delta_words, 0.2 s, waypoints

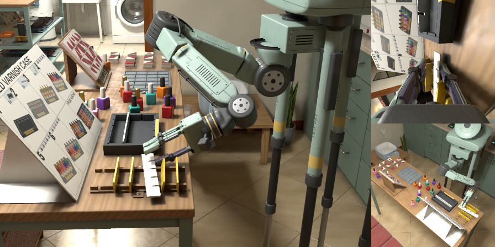R -75 526 1013, -90 42 -13, 42 91 6, 34. Base. Camera 562, 0 40 92, 100 -1 0

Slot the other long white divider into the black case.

R right 0 close 34 B500500500
